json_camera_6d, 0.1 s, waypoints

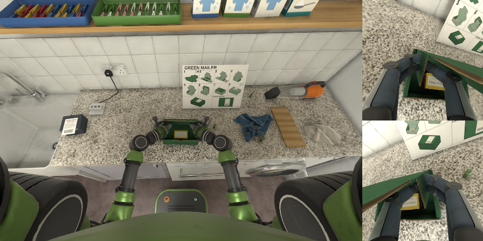R 91 18 857, -12 -34 93, 97 16 18, 0, tips 0 -5 142, 12 8 145, -12 11 145. L -94 17 858, 12 -34 93, 97 -16 -19, 0, tips 0 5 142, 12 -8 145, -12 -11 145. Base. Head 0 60. Camera 896, 0 -50 -86
{"right": {"position": [0.091, 0.018, 0.857], "rotation": [0.213, -0.927, -0.307, 0.970, 0.164, 0.179], "gripper": 0.000, "thumb": [0.000, -0.005, 0.142], "index": [0.012, 0.008, 0.145], "middle": [-0.012, 0.011, 0.145]}, "left": {"position": [-0.094, 0.017, 0.858], "rotation": [-0.216, -0.925, -0.312, 0.969, -0.163, -0.185], "gripper": 0.000, "thumb": [0.000, 0.005, 0.142], "index": [0.012, -0.008, 0.145], "middle": [-0.012, -0.011, 0.145]}, "base": [0.000, 0.000, 0.000], "head": [-0.001, 1.046]}

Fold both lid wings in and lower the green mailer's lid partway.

{"right": {"position": [0.094, 0.043, 0.877], "rotation": [0.062, -0.914, -0.401, 0.979, -0.023, 0.204], "gripper": 0.000, "thumb": [0.000, 0.011, 0.133], "index": [0.012, -0.010, 0.137], "middle": [-0.012, -0.001, 0.139]}, "left": {"position": [-0.097, 0.042, 0.876], "rotation": [-0.065, -0.912, -0.406, 0.977, 0.024, -0.211], "gripper": 0.000, "thumb": [0.000, -0.011, 0.133], "index": [0.012, 0.011, 0.137], "middle": [-0.012, 0.002, 0.139]}, "base": [0.000, 0.000, 0.000], "head": [-0.012, 1.045]}
